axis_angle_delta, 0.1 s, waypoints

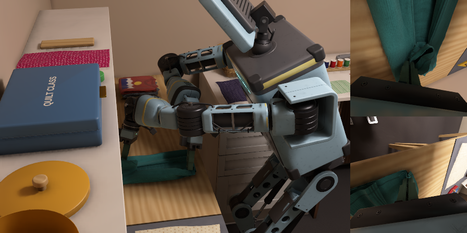R 355 39 30, 18 49 -86, -10 87 47, 2. L 596 -43 36, 30 35 -89, 25 87 42, 2. Base. Camera 601 1244 990, -13 -85 -52, -99 16 -1

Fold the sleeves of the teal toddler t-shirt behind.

right position: 0.0 0.1 0.0; gripper: 3.4
left position: 0.0 0.0 0.0; rotation: -0.94 -0.26 -0.24 0.4; gripper: 3.4
base: -0.1 0.0 0.0
